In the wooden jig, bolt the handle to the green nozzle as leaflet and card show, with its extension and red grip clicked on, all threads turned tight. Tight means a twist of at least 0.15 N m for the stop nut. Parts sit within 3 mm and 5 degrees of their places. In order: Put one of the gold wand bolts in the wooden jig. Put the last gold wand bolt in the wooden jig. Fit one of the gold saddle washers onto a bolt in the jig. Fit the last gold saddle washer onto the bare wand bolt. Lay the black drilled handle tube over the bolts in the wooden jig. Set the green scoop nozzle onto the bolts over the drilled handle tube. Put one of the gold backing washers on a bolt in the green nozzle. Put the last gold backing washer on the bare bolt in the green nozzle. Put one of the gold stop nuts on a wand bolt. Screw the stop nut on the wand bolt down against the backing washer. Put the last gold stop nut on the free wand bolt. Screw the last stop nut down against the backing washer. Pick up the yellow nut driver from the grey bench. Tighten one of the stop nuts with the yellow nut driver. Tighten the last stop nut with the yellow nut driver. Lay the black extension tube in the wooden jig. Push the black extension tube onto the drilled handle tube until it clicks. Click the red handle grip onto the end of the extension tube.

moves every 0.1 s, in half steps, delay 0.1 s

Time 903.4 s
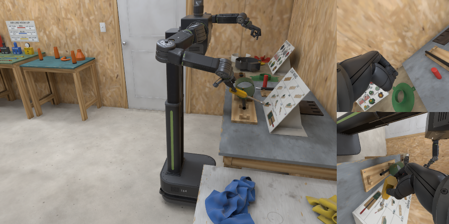C526 R578618556563578504487505599011t511525604i512560605m505538552r491536547l481536542e490563556 L669585752521598495405521524000t517463568i515462604m505464563r491466555l481468550e572550796

R461592405479512477500e494530510 Li500499500
R463592405477514479500e498538510
R463592407477514479500e504548510
R461592407475514481500e508558512
R463592407473516481500e511580522
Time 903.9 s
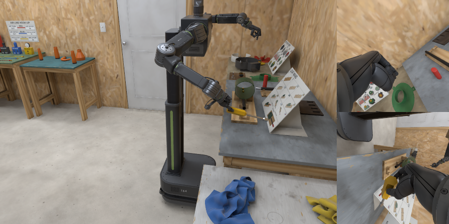C526 R571637535575565489497519598011t511525604i512560605m505538552r491536547l481536542e490569558 L669585752521598495405521524000t517463568i515462604m505464563r491466555l481468550e572550796

R466596413472518483500e515618544
R470600427474518485500e528636557
R481598457482512491500e542628557
R490588482e549600543
R498558496e537560527
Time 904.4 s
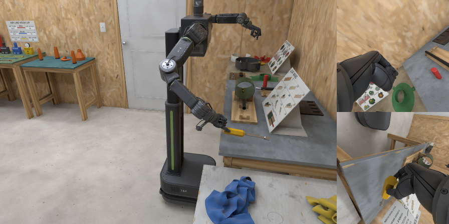C526 R565657517581551471511535593011t511525604i512560605m505538552r491536547l481536542e495592566 L668585752521598495405521524000t517463568i515462604m505464563r491466555l481468550e572550796

R500530500
R500510500498502502500
hold
hold
R498498502
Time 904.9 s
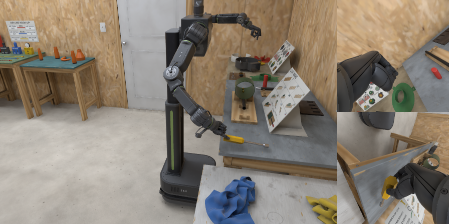C526 R565665517580551469512537592011t511525604i512560605m505538552r491536547l481536542e500600569 L669585752521598495405521524000t517463568i515462604m505464563r491466555l481468550e572550796

R498498502
hold
hold
hold
hold
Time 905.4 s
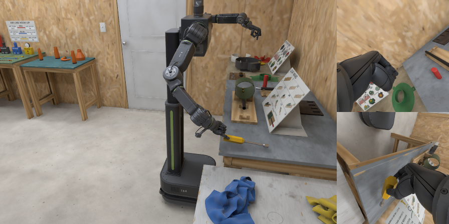C526 R565665517580551469512537592011t511525604i512560605m505538552r491536547l481536542e499600569 L669585752521598495405521524000t517463568i515462604m505464563r491466555l481468550e572550796

hold
R500498502
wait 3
R498500502500500498500
R498504500498500496500
R496508500498500494500
